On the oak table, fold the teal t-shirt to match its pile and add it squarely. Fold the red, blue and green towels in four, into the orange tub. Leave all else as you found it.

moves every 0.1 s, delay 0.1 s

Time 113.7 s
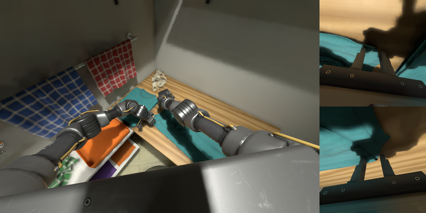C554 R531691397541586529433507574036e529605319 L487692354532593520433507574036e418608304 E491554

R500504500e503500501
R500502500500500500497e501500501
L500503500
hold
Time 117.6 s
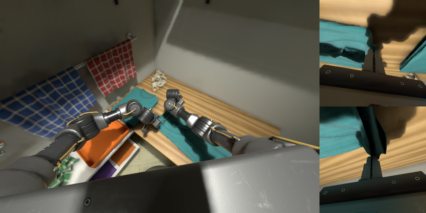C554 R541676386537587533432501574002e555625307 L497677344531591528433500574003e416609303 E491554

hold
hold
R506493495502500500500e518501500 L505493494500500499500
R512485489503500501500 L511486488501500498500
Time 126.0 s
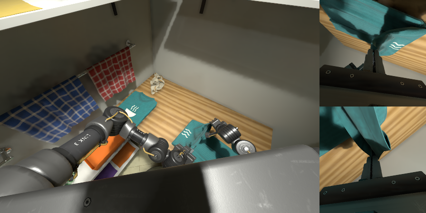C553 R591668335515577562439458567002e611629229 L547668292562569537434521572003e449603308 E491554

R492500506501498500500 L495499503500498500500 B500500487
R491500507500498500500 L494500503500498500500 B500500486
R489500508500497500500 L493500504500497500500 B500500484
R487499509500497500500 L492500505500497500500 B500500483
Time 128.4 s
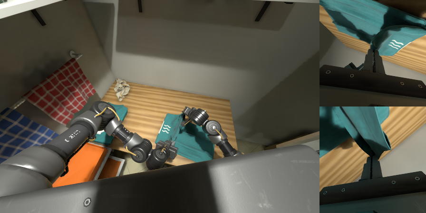C554 R547668360492577563419457541002e593639261 L519668304545569556413521544003e435599311 E491554

R478500506500495500500 L487500503501495500500 B500500480
R479500506500496500500 L488500502500495500500 B500500482
R479500505500496500500 L489500502500496500500 B500500483
R480499505500496500500 L488500502500496500500 B500500484
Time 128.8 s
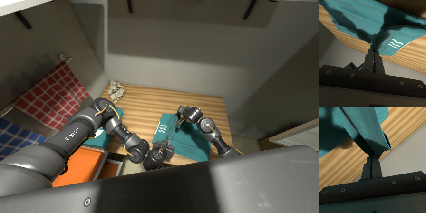C553 R538668362488577562417458536002e588640266 L514668305542569559410521539003e435596313 E491554

R481500504500496500500 L488500502500496500500 B500500485
R482500504500496501500 L489500501500496500500 B500500487
R483499503501497501500 L490500501500497500500 B500500488
R485500502500497500500 L492500500500497500500 B500500490
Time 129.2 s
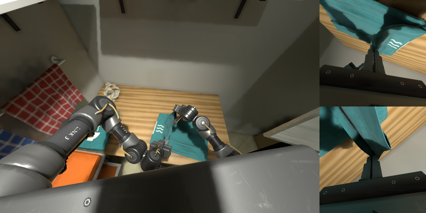C554 R530668364484577562415457531002e585640269 L510668306538569561408521534003e436594314 E491554

R488500502500497500500 L493500500500497500500 B500500491
R488500502500497500500 L493500500 B500500493
R489499502 L494499501500498500500 B500500494
R491500501500499500500 L495500500500498500500 B500500496
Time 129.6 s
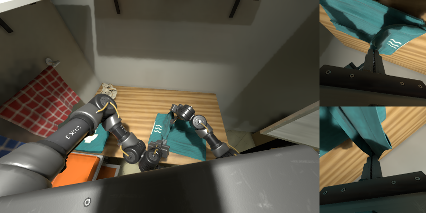C553 R525668365482577561414458528002e582640271 L507668306537569563407521531003e437592316 E491554

R494500501500499500500 L496500500
R495500501 L497500500500499500500
R496499501500499500500 L498500500
R497500500 L498500500
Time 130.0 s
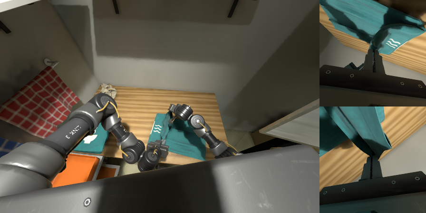C553 R523668366481577561414458527002e581640273 L505668306535569563407521529003e438591316 E491554

R498500500
hold
hold
hold
R512502497500500501500 L513502496498500501500
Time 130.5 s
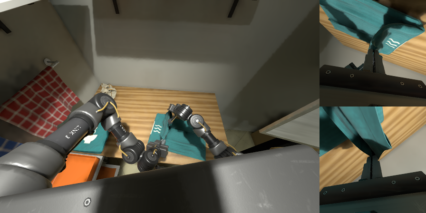C553 R522668366481577561413458527002e581640273 L505668306535569563407521529003e438591316 E491554

R526505493501500502500 L527505492495501503500
R540508489501500503500 L539508489493501505500
R546508487502500504500e521500470 L545509488493502505500
R551509486502500504500e528496473 L549509488492502506500
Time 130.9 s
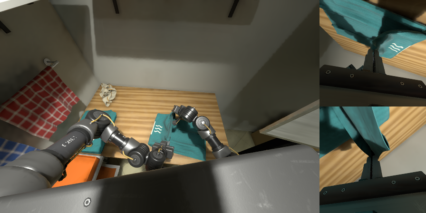C554 R531670363479576561414456526002e583641265 L515670304533574559406519528003e428611302 E491554

R551510487501500504500e532493477 L549509489492502506500
R542509490500500503500 L541508490493501505500
R530506493501500502500 L530506492495501503500
R515503496 L516503495497501501500
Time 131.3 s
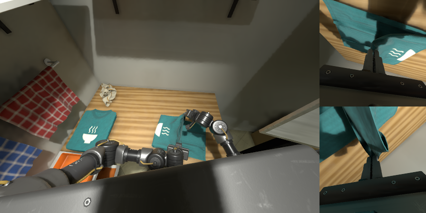C553 R550673358476574563417451525002e594639256 L532674299527582550405514529003e439631281 E491554

hold
hold
hold
hold
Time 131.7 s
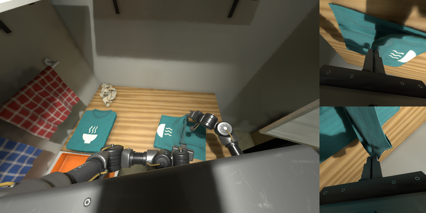C553 R554674357475573563417450525002e597638254 L537674298527584547405514529003e444632277 E491554

hold
hold
hold
hold
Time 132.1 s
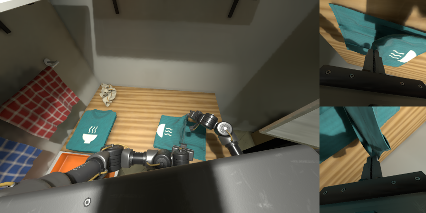C553 R554674357475573563417450525002e597638254 L536674298527584547405514529003e444632277 E491554

hold
hold
R499500500 B500500499
B500500498
R498500501 L499500501 B500500496
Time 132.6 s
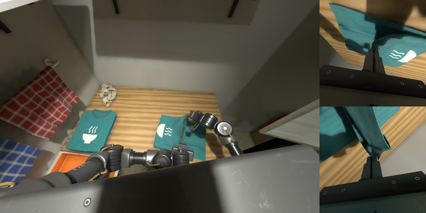C554 R554674357475573563417450525002e597638254 L536674298527584547405514529003e444632277 E491554

R498500501 L499500501500499500500 B500500495
R497500501500499501500 L498500501 B500500494
R495500501 L498499501500499500500 B500500493
R494500502500498500500 L497499501500499500500 B500500491
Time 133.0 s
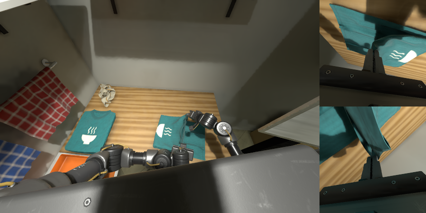C554 R553674358475573563417450525002e597639254 L536674298526584547405514528003e444632277 E491554

R493500502 L496500501500499500500 B500500490
R492500503500498500500 L495500502500498500500 B500500489
R490499504500498500500 L494500502500498500500 B500500489
R488499504500498500500 L494500503500498500500 B500500488
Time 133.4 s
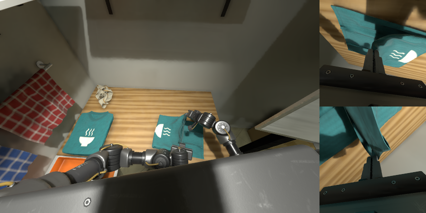C553 R551674359473573563417450523002e595639256 L535674299526584548405514526003e443632277 E491554

R488500504500498500500 L493500503500497500500 B500500487
R487500504500497500500 L492499503500497500500 B500500485
R486500504500497500500 L492499503500497500500 B500500484
R485500504500497500500 L491500503500497500500 B500500484
